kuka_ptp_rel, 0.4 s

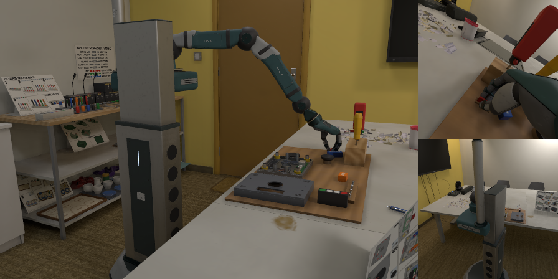R joints 66 79 67 -8 20, 372 -633 30, 23 -2 -97, 15 -99 5, 4, tips 16 37 125, 24 57 125, 6 55 126. Torso joints 737. Base. Camera -1133 -1048 416, 80 56 -22, 57 -82 -1

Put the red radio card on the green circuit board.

PTP_REL {A1 -0.05, A2 -1.27, A3 1.26, A4 -0.01, A5 0.03}
GRIP(0.0)
SET_thumb({thumb_x 0.1, thumb_y 7.2, thumb_z -3.3})
SET_index({index_x -0.6, index_y -2.5, index_z -1.5})
SET_middle({middle_x 0.1, middle_y -3.7, middle_z -3.1})
